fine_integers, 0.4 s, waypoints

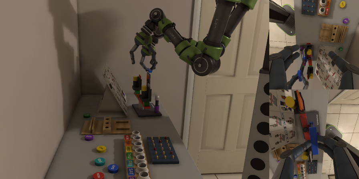R 574 10 282, -5 -6 -100, -70 -71 7, 11, tips 0 -14 144, 12 14 146, -12 14 146. L 483 222 367, 0 0 -100, 77 64 0, 79, tips 0 49 146, 12 -47 147, -12 -47 147. Base. Camera -202 1267 578, 55 -79 -28, -81 -58 2
57370,986,28197,28426,-11655,-357,1096,0,-1405,14373,1152,1389,14602,-1151,1413,14590,48292,22227,36745,-13267,-28439,-16,7883,0,4871,14569,1152,-4726,14656,-1151,-4716,14668,0,0,0

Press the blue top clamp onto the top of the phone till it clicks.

57370,986,27397,28462,-11645,-168,26,0,1685,12594,1152,-1669,12927,-1151,-1549,12916,48247,22247,36765,-13266,-28440,-19,7912,0,4867,14574,1151,-4794,14655,-1151,-4784,14668,48,-67,-2
